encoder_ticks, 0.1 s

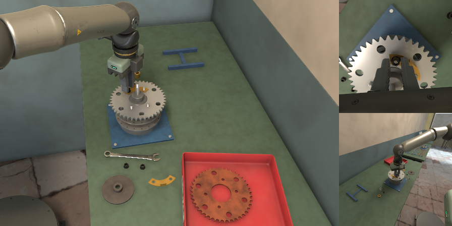R joints 41 53 72 102 -55 69 -91, 552 54 129, 0 0 -100, 67 75 0, 17. Torso joints 536. Camera 487 -669 777, 18 66 -73, 97 -22 4
2516,2656,2867,3203,1424,2832,1016,17,536

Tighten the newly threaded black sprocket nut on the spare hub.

2516,2667,2870,3206,1410,2832,959,17,536
